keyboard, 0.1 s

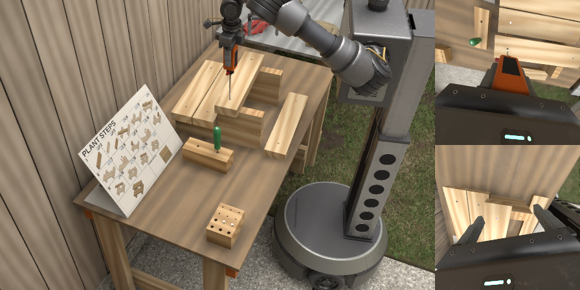R 194 1026 1735, 0 100 0, 100 0 5, 106. L 48 939 1403, 0 100 0, 42 0 91, 42. Base. Camera 1338, 0 70 72, 100 0 0

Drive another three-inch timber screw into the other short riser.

L> x16
